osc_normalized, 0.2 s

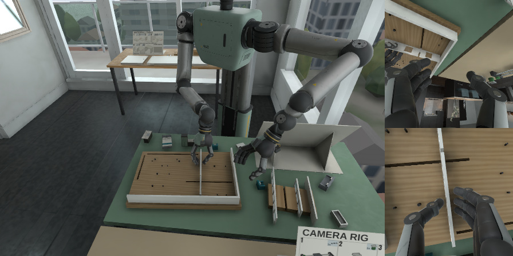R 447 172 72, 37 14 -92, 60 -79 12, 19, tips 0 -19 145, 23 18 147, 0 17 147, -23 17 147. L 474 430 217, 49 -27 -83, 49 87 0, 71, tips 0 46 145, 23 -44 146, 0 -43 147, -23 -44 146. Base. Camera 1057 698 868, -59 -55 -59, -67 74 -3

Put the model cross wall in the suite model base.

[-0.001, 0.001, 0.058, 0.000, 0.000, 0.000, 0.70, 0.000, 0.000, 0.000, 0.000, 0.000, 0.000, 0.000, 0.000, 0.000, 0.000, 0.000, 0.000, 0.000, 0.000, 0.000, 0.000, 0.000, 0.000, -0.14, 0.000, 0.000, 0.000, 0.000, 0.000, 0.000, 0.000, 0.000, 0.000, 0.000, 0.000, 0.000, 0.000, 0.000, 0.000]
